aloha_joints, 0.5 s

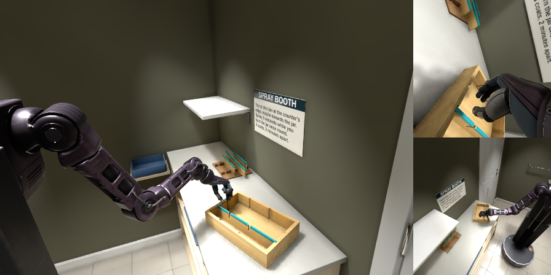R joints 5 19 46 79 -26 -69 18, 262 -598 943, -40 -16 -90, 36 -93 1, 16, tips 12 25 104, 21 53 105, 6 54 105, -8 34 55, -18 32 50. Torso joints 878. Base. Camera -500 -386 1510, 92 -19 -34, -24 -97 -9
[0.093, 0.340, 0.807, 1.373, -0.455, -1.208, 0.308, 0.20, 0.012, 0.025, 0.104, 0.021, 0.053, 0.105, 0.006, 0.054, 0.105, -0.008, 0.034, 0.055, -0.018, 0.032, 0.050, 0.878, 0.000, 0.000, 0.000]

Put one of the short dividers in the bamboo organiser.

[0.097, 0.343, 0.802, 1.365, -0.464, -1.211, 0.309, 0.20, 0.013, 0.025, 0.104, 0.021, 0.053, 0.105, 0.006, 0.054, 0.105, -0.008, 0.034, 0.055, -0.018, 0.032, 0.050, 0.878, 0.079, -0.002, -0.041]
